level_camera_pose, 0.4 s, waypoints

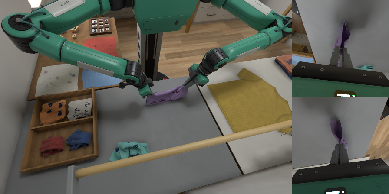R 42 604 396, 40 91 13, -23 -3 97, 2. L 237 602 445, -42 90 -8, 24 3 -97, 10. Base. Camera 719, 2 85 52, 100 -3 0
R511651349540591513477497597002 L559650361458590492524503403010 B500500500

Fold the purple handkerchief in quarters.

R512657342539590518477490597000 L561657355456590498524510403001
